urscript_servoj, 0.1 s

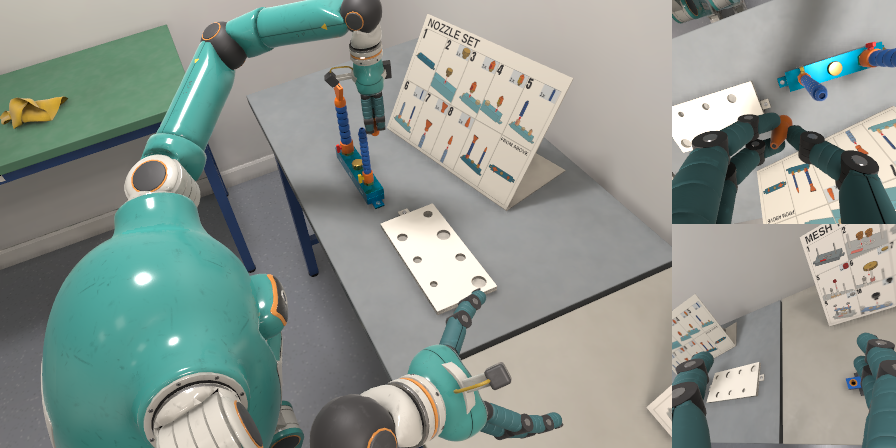R joints 25 79 51 139 -90 88 -26, 387 -320 329, 83 25 -50, 2 -91 -42, 126, tips 0 -75 146, 12 74 147, -12 74 147. L joints 115 78 -74 95 -71 102 114, 485 285 229, 1 -1 -100, 34 94 0, 1, tips 0 10 144, 12 -11 146, -12 -6 145. Torso joints 449. Base. Camera 175 -558 885, 15 68 -72, 92 -36 -14
servoj([0.4344, 1.3789, 0.8878, 2.4241, -1.5703, 1.5444, -0.4539]) # right
rq_move(0) # right
set_thumb([0.000, -0.075, 0.146]) # right
set_index([0.012, 0.074, 0.147]) # right
set_middle([-0.012, 0.074, 0.147]) # right
servoj([2.0027, 1.3698, -1.2913, 1.6494, -1.2328, 1.7742, 1.9906]) # left
rq_move(252) # left
set_thumb([0.000, 0.010, 0.144]) # left
set_index([0.012, -0.011, 0.146]) # left
set_middle([-0.012, -0.006, 0.145]) # left
set_torso([0.449])
set_base([0.000, 0.000, 0.0000])

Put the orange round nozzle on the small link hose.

servoj([0.4337, 1.3787, 0.8878, 2.4228, -1.5709, 1.5450, -0.4551]) # right
servoj([1.9879, 1.4348, -1.2839, 1.6673, -1.2324, 1.7890, 1.9434]) # left
rq_move(255) # left
set_thumb([0.000, -0.017, 0.128]) # left
set_index([0.012, 0.015, 0.131]) # left
set_middle([-0.012, 0.014, 0.134]) # left
set_base([0.000, 0.000, -0.0005])
